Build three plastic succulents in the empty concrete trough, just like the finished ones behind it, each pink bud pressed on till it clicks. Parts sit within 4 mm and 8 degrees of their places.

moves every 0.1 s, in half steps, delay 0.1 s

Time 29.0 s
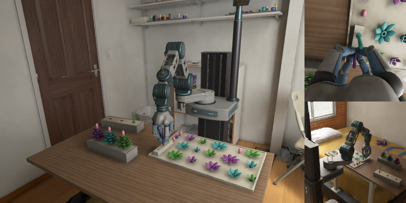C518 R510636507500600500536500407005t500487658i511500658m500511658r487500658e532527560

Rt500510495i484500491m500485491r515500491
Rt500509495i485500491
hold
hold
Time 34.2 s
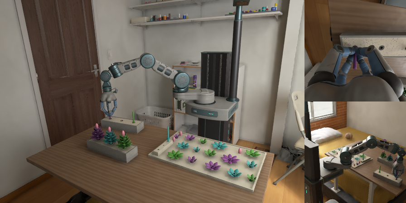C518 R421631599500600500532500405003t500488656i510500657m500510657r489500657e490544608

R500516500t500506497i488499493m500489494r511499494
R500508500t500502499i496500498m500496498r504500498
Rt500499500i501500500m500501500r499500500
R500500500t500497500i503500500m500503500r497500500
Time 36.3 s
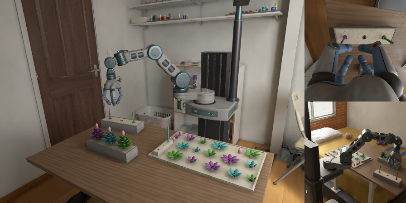C518 R433608588498600500532501405030t500475658i524500658m500524658r476500657e503530606

R583502428
R581502429
R581502431
R581502429
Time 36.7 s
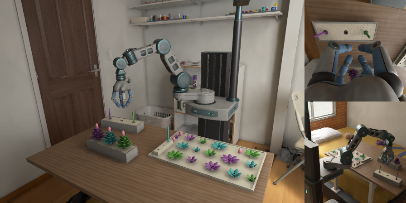C518 R451608573499600500532500405030t500475658i524500658m500525658r476500657e515522601

R582504430501498497500
R581504429
R582502430
R582502430
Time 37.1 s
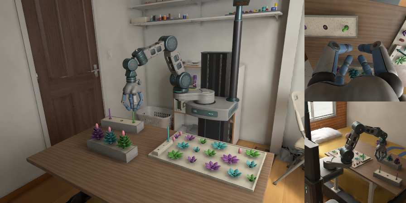C518 R469609558499600500533500406030t500475658i524500658m500525658r476500657e525518597

R582504430500498500500
R580504430
R580502430499498498500
R582502430
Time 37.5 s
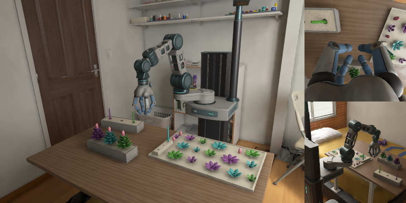C518 R487609543499600500534501406030t500475658i524500658m500525658r476500657e533516592

R582504430
R580508430e516502468
R577512433
R565520445500498500500
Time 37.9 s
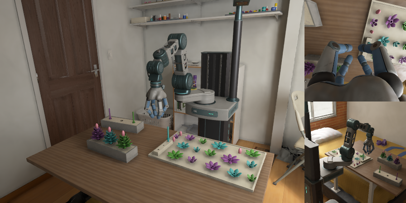C518 R505610528499600500534500406030t500475658i524500658m500525658r476500657e538516585

R552528454
R533530472
R514528488499500498500
R505516497
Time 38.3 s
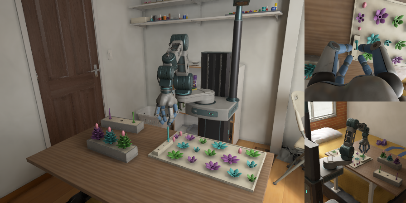C518 R516616518499600500535501406030t500475658i524500658m500525658r476500657e540517577

hold
R500500500
hold
hold
hold
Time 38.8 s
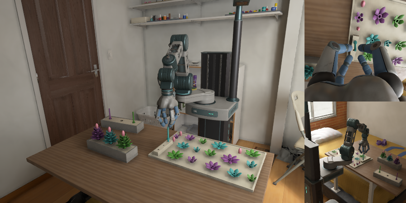C518 R517618517500600500535500406030t500475658i524500658m500525658r476500657e540517576

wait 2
R500514500
R500528500
R500544500
R500554500
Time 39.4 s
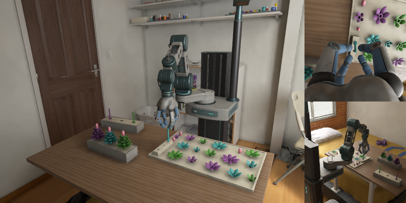C518 R517621517500600500535500406030t500475658i524500658m500525658r476500657e539518575

R500556500
R500552500
R501540502
R501526502
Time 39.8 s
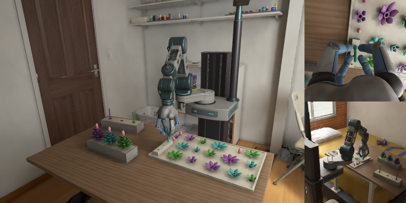C518 R517633517500600500535500406030t500475658i524500658m500525658r476500657e537521568

R500512500
hold
hold
Rt500506500i495500500m500495500r504500500
hold
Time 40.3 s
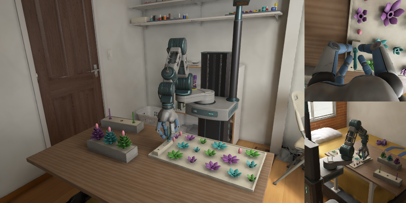C518 R517636517500600500535500406030t500475658i524500658m500525658r476500657e536522567

Rt500506500i495500500m500495500r504500500
Rt500506500i495500500m500495500r504500500
Rt500506500i495500500m500495500r504500500
Rt500506500i495500500m500495500r504500500
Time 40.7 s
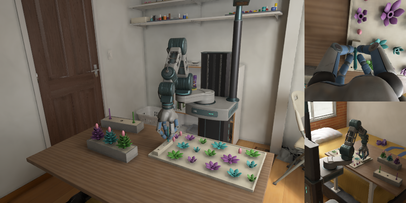C518 R517636517500600500535500406018t500482658i519500658m500519658r480500657e536522567

Rt500506500i495500500m500495500r505500500
Rt500506500i495500500m500495500r505500500
Rt500506500i495500500m500495500r505500500
Rt500501499i494500499m500499499r505500500
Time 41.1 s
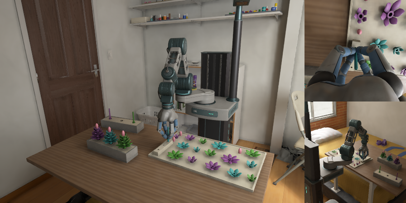C518 R517636517500600500535500406006t500489658i514500658m500514658r485500657e536522567

Ri494500499r505500500
Ri499500500r506500500
Rt500506498i495500497m500493497r504500497
Rt500510497i489500494m500487495r510500494
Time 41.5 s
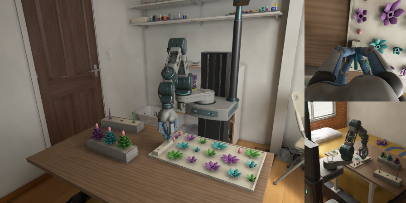C518 R517636517500600500535500406006t500489658i511500659m500515658r488500659e536522567

Rt500510496i487500493m500486494r511500493
hold
hold
R500484500
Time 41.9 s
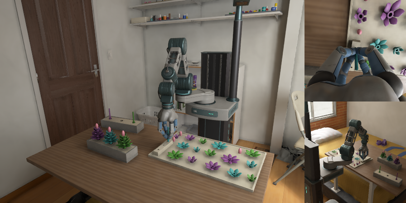C518 R517636518500600500535500406003t500492658i510500658m500513658r489500658e536522567

R498466501
R496446505
R490436510
R468442529i488500493m500486493r511500494
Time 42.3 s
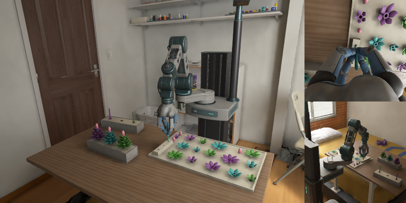C518 R516627518500600500535500406003t500492658i510500658m500513658r489500658e538520571

R445456552t500509495i486500492m500484492r513500492
R428472568t500510494i485500491m500483491r514500491
R423484576t500507496i489501494m500487493r510500494
R422490577502502499500
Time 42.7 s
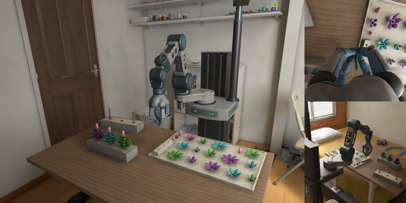C518 R504619530500600500535500406002t500492658i510500658m500513658r489500657e536517582

R422490577t500508496i488501493m500486493r511501494
R419492576500502500500t500508496m500487493r510501494
R419492576i488501493m500486493r511501494
R420492578i489501494m500487493r510501494
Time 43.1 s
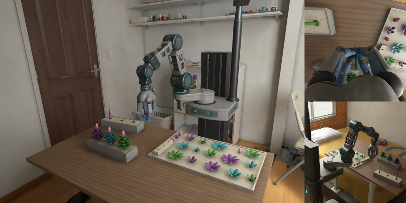C518 R486617546501600500534500406002t500492658i510500658m500513658r489500657e531517591

R422490577i488501493m500486493r511501494
R422490577500502500500t500509495i486501492m500484492r513501493
R421492575t500510495i485501491m500483491r514501492
R419494576t500509495i486501492m500484492r513501493e458518531
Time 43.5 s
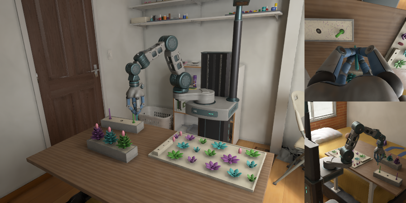C518 R469615563501600500533499406002t500492658i510500658m500513658r489500657e524518597

R419496576t500508496i488501493m500486493r511501494e456520532
R422502577500502500500t500509495i487501492m500485492r513501493
R424510573t500508496i488501493m500486493r511501494
R436524562t500507496i489501494m500487493r510501494
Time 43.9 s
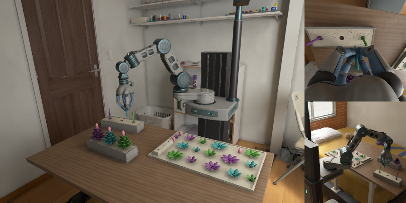C518 R452615579502600500532499405002t500492658i510500657m500513658r489500657e514523604

R450536549t500508496i487501493m500485492r512501494
R470538528t500509495i486501492m500483491r513501493
R487532510t500508496i487501493m500485492r512501494
R497518502t500507496i489501494m500487493r510501494
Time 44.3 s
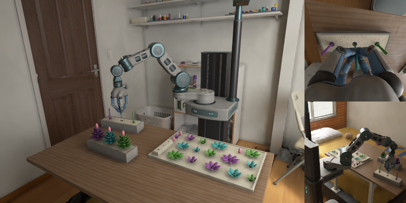C518 R442622588502600500532499405002t500492658i510500657m500513658r489500657e506528607

Ri489501494r510501494
Ri489501494r510501494
Ri489501494r510501495
Ri489501494r510501495
Ri489502494r510502495
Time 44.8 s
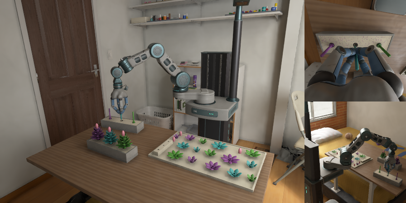C518 R442623588501600500532499405002t500492658i510500657m500513658r489500657e505529607

Ri489502494r511502495
Ri489502494r511502494
Rt500507497i489502494m500486493r511502494
Ri489502494r510502494
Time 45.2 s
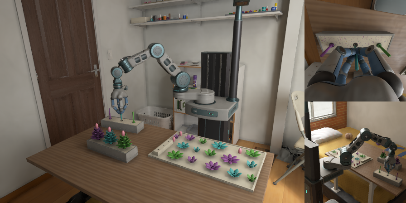C518 R442623588501600500532499405003t500492658i510500658m500513658r489500657e505529607

Ri488502494r510502494
Ri488502494r510502494
R502504499i488502494r510502494
R502506499500502500500i488502493r510502494
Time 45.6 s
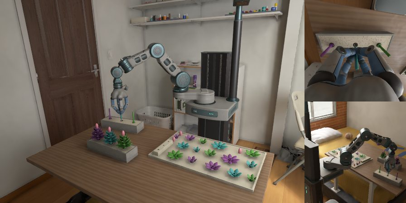C518 R442623588501600500532499405003t500492658i510500658m500513658r489500657e505529607

R502510499i488502493r510502494
R502512499i488502494r510502495
R500512500i489502494r510502495
R500512500i489502494r510502495
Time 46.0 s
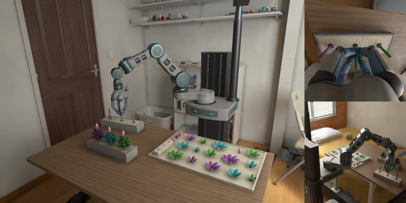C518 R442625588501600500531499405003t500492658i510500658m500513658r488500657e504529606

R500516500499500498500i488502493r511502494
R499520503497500499500i488502493r510502494
R499526503i488502493r510502494
R501528502i489502494r510502495
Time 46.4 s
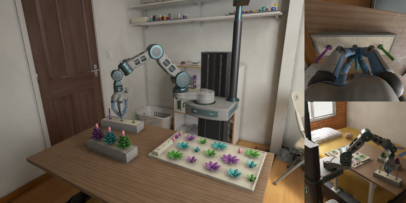C518 R442629588502600499532498405003t500492658i510500658m500513658r488500657e503531606

R500524500i488502494r510502495
R499516498t500505497i491501495m500489494r508501496
R500508500t500502499i497500498m500496498r503500498
Rt500499500i501500500m500501500r499500500
